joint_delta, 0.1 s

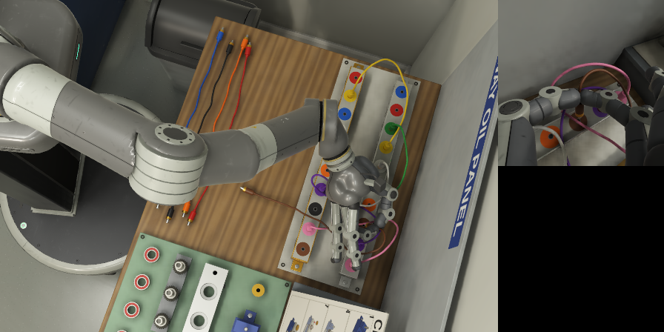R joints 29 73 43 89 74 -81 53, 797 -164 78, 55 -63 -55, -68 -72 14, 0, tips 0 -13 158, 30 94 177, 0 7 161, -30 102 174. Torso joints 871. Base. Camera 543 -364 1408, -2 23 -97, 99 10 0

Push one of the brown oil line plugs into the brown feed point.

R500505496495495504500500t500505497i500500500m500492495r500505496 B500500500
